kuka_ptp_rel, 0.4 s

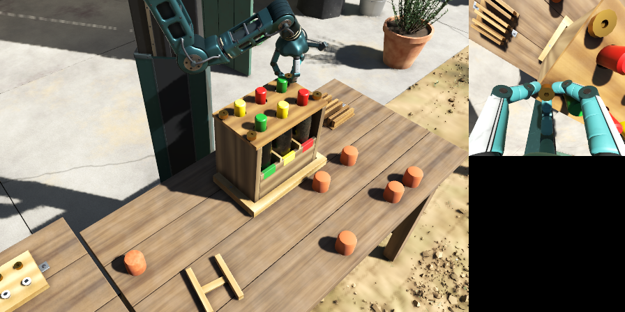R joints -102 13 108 24 -88 147, -50 389 294, 0 0 -100, 79 -62 0, 22, tips 0 -20 150, 16 9 150, -16 9 150. Torso joints 833. Base. Camera 1038 324 1037, -69 -7 -72, -10 100 0

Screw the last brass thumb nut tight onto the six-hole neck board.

PTP_REL {A1 2.07, A2 1.75, A3 -2.58, A4 8.16, A5 -5.27, A6 -12.36}
GRIP(8.4)
SET_thumb({thumb_x 0.0, thumb_y -3.9, thumb_z 1.7})
SET_index({index_x 10.6, index_y 2.5, index_z 5.1})
SET_middle({middle_x -11.7, middle_y 2.1, middle_z 5.3})
